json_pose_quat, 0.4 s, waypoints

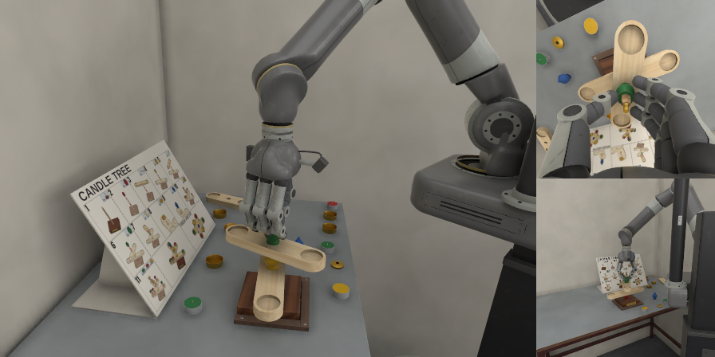R 312 432 195, -1 1 -100, -28 96 2, 23, tips 0 -25 176, 30 19 178, 0 22 178, -30 20 178. Base. Camera -168 933 544, 66 -66 -34, -70 -71 3
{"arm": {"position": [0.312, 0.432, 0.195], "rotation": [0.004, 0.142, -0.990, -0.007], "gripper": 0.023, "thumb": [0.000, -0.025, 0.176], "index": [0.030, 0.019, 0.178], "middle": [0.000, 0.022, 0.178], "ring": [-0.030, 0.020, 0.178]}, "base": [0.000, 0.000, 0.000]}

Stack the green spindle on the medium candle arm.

{"arm": {"position": [0.311, 0.432, 0.200], "gripper": 0.031, "thumb": [0.000, -0.029, 0.176], "index": [0.030, 0.023, 0.178], "middle": [0.000, 0.027, 0.179], "ring": [-0.030, 0.024, 0.178]}}
